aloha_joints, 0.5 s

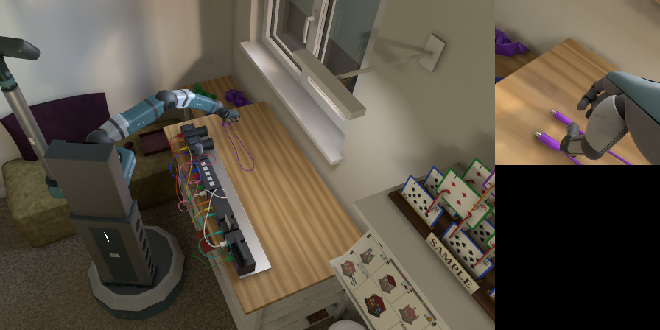R joints 44 76 54 12 23, 627 -502 808, 20 13 -97, 47 -88 -2, 14, tips 17 26 106, 17 67 108, 6 44 74. Torso joints 679. Base. Camera -1057 -632 2351, 66 1 -75, 5 -100 4
[0.760, 1.323, 0.951, 0.207, 0.400, 0.15, 0.017, 0.026, 0.106, 0.017, 0.067, 0.108, 0.006, 0.044, 0.074, 0.679, 0.000, 0.000, 0.000]

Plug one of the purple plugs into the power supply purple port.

[0.747, 1.438, 0.807, 0.235, 0.403, 0.15, 0.017, 0.027, 0.106, 0.017, 0.068, 0.108, 0.006, 0.044, 0.074, 0.679, 0.000, 0.000, 0.000]
